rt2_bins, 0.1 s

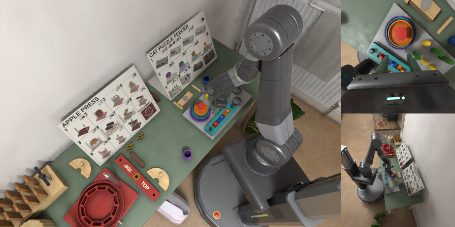R 369 68 102, 5 10 -99, 91 -42 0, 51. Base. Camera -38 448 1068, 43 -15 -89, -39 -92 -3

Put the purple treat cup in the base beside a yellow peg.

0 117 144 128 126 129 128 136 128 128 128
